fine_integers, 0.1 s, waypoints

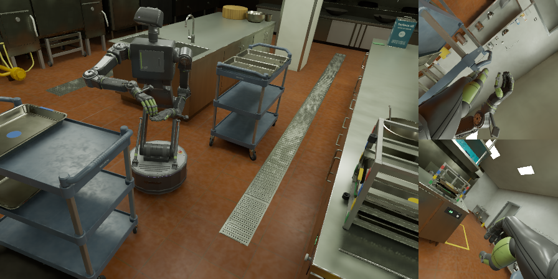R 576 92 981, 50 41 -76, 58 50 64, 27, tips 15 26 124, 21 68 125, 4 67 125, -12 67 122, -28 70 109. L 398 112 939, 37 -19 91, -81 41 41, 29, tips 55 -104 74, 27 -143 97, 4 -153 102, -17 -145 97, -40 -124 84. Base. Camera 1989 371 1762, -84 3 -55, -2 100 7
57572,9168,98076,11298,24537,8901,2688,1507,2574,12406,2101,6781,12483,398,6744,12492,-1220,6735,12185,-2753,6980,10875,39819,11209,93923,3849,2284,10803,2938,5535,-10389,7427,2688,-14306,9716,424,-15348,10208,-1744,-14471,9747,-4025,-12421,8385,0,0,0

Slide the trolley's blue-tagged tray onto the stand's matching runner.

57569,9136,98082,11298,24529,8901,2658,1504,2586,12406,2097,6777,12485,395,6751,12490,-1299,6683,12151,-2738,6952,10895,39810,11179,93930,3869,2254,10804,2922,5483,-10411,7480,2683,-14319,9701,425,-15362,10192,-1748,-14469,9686,-4025,-12421,8384,-7681,-3505,-702
